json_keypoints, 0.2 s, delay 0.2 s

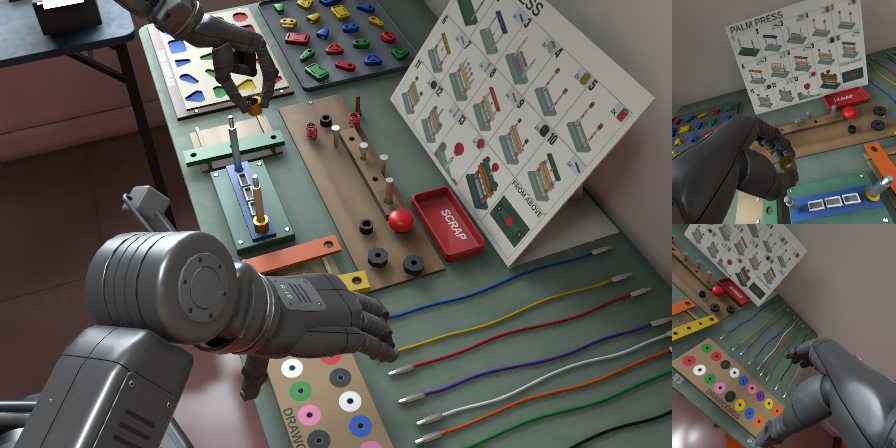R 438 -255 246, 0 0 -100, 97 25 0, 96, tips 15 -12 123, 21 106 124, 4 106 125, -13 107 122, -28 104 102. L 478 236 161, 9 -36 -93, -97 -25 0, 14, tips 16 -31 124, 24 -59 126, 7 -61 125, -10 -43 56, -22 -42 51. Camera 377 -574 784, 18 64 -74, 96 -28 -1
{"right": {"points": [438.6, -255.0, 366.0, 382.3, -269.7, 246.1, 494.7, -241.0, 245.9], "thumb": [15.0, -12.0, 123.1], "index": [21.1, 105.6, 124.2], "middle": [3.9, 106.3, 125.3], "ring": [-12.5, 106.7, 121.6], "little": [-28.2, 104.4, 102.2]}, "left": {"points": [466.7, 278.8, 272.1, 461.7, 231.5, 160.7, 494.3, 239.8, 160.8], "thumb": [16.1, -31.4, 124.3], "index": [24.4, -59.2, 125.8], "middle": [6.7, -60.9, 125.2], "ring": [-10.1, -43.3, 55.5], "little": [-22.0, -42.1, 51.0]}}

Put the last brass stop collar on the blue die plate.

{"right": {"points": [438.1, -254.9, 366.3, 381.9, -269.6, 246.4, 494.3, -240.9, 246.2]}, "left": {"points": [443.6, 289.6, 278.7, 434.6, 244.7, 167.4, 454.6, 245.0, 167.4], "thumb": [17.5, -45.6, 120.1], "index": [22.8, -51.6, 123.3], "middle": [6.2, -54.9, 122.5], "ring": [-10.4, -42.7, 55.6], "little": [-21.6, -42.1, 51.2]}}
